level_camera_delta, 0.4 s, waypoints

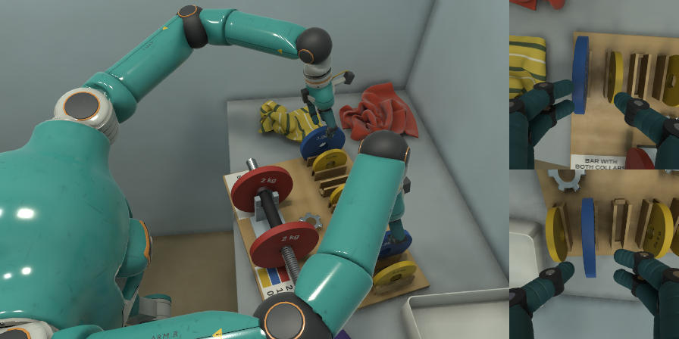R 246 655 420, 25 97 8, -30 0 95, 39, tips 0 -29 145, 12 28 147, -12 28 147. L 163 657 713, 21 97 7, 29 0 -96, 39, tips 0 29 145, 12 -28 146, -12 -28 146. Base. Camera 826, -1 76 66, 100 1 0

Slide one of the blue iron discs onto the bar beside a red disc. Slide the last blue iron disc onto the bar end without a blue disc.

R517504501500500499499t500499500i500500500m500500500 L505503522501500497499t500501500i500500500m500500500 B500500500
